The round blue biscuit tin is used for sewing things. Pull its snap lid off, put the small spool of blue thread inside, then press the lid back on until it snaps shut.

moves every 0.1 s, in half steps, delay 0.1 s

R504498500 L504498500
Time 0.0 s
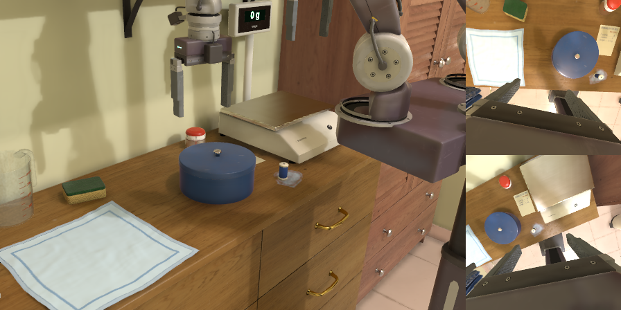C523 R552552570500600500580500560110e612483548 L488579500500600500580500560110e542479486

R501510496501494503500 L504502506
R497528492502484507460 L507508516500500500460
R493552484503478510460 L510516530500500500460
R490576477505474510472 L511524543500500500460
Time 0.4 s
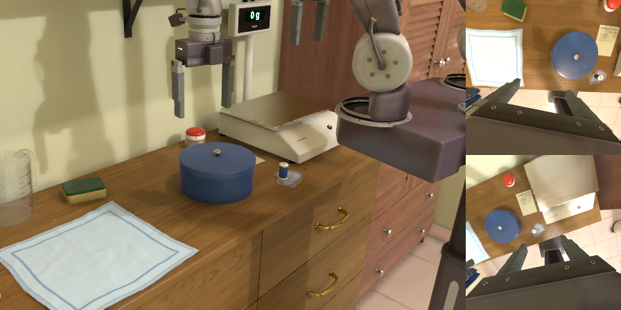C523 R551558569496600501574502567070e613482547 L489581503500600500580500560098e541480488

R486594471505472510500 L513532554500500500460
R482600469505472510500 L514538563502500501474
R484602470505472510500 L516542569
R484604468505470510500 L516542569
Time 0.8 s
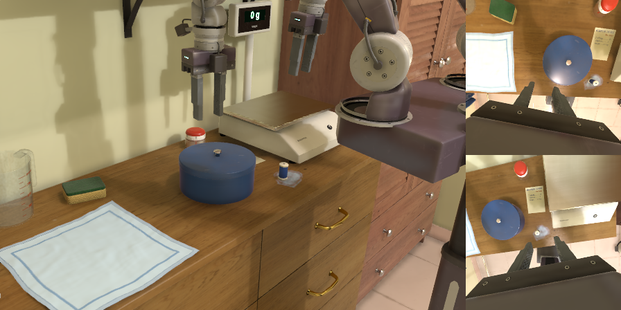C523 R547582562489599503556504583052e610483545 L492591518500600500580500560044e538483495

R484604468505470510500 L516544569
R486604471505472510500 L517546567
R487606473506474511500 L516548564
R487606478506474513500 L516552560
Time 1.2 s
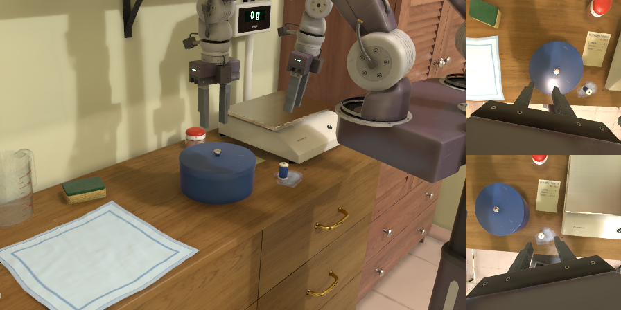C523 R543604556481598504538503592052e601490544 L495601532500600500580500560044e534489504

R490604481506474511500 L513554550
R492602486506478511500 L511554539
R495586490506480511500 L507546526
R498564495506480511500 L504534512
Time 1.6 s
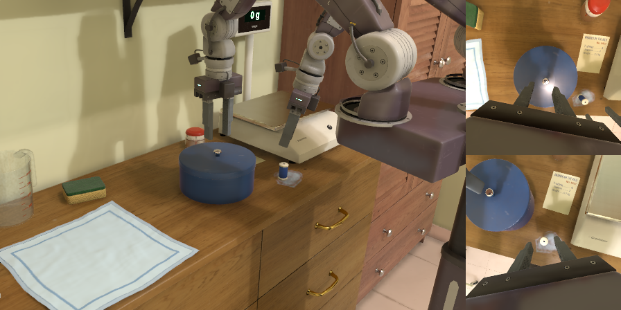C523 R541624554474596505522501597052e590501544 L496612539501600500580500560044e530496512

R499536497505484508500 L503520503
R503514499 L504506500499500502500
hold
hold
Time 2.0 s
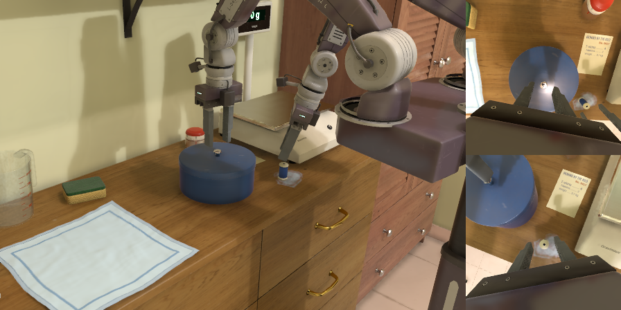C523 R541627553471595505517500598052e588505545 L497614539500600500580500560044e530498513

R503498499
hold
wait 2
L504496500
hold
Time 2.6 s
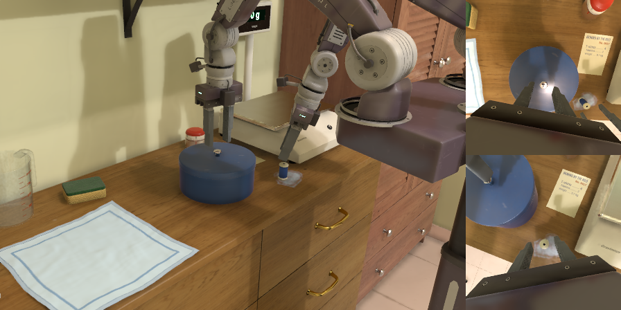C523 R541627553471596505517500598052e588505545 L497614539500600500580500560044e530498513

hold
L503500499
R503510497 L503508499
R503524497 L503516499
R503538499 L503524499
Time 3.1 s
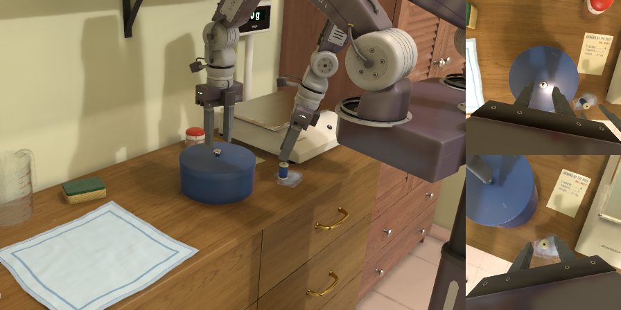C523 R541630553471596505517500598052e587507545 L497616539500600500580500560044e529499514

R503546499 L502530501
R503542499 L503528499
R503530499 L503520499
L503510499
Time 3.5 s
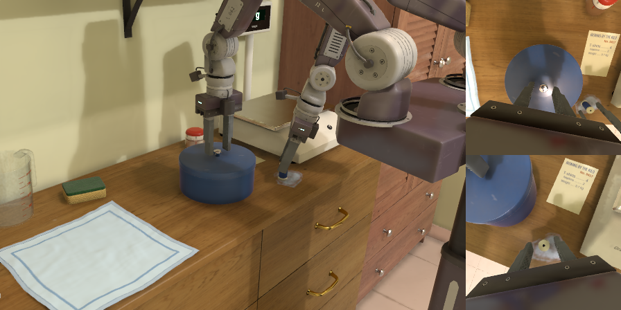C523 R541638553471596505517500598052e583514546 L497621539500600499580500560044e527502515

R505502498
R503498499
R503498499500500500468 L503498499500500500467
R502498501 L503498499
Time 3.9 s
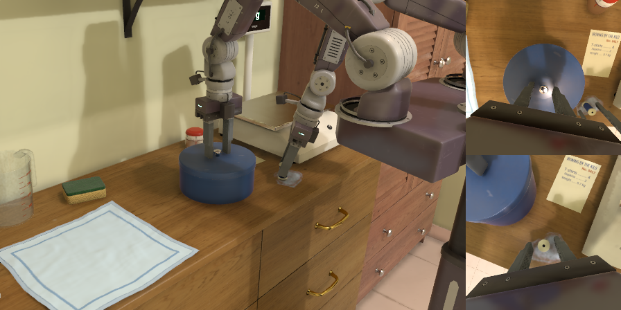C523 R541639553471596505517500598052e583514545 L497622539500600500580500560044e527503515

hold
hold
hold
hold
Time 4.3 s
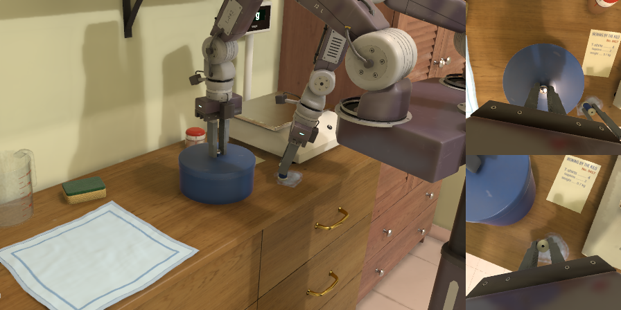C523 R541639553471596505517500598025e583514546 L497622539500600500580500560020e527503515

R503498499500500500493
R503498499500500500504
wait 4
R503482499 L503486499
R503460499 L503472499
R503432499 L503460499
R503410499 L501452496
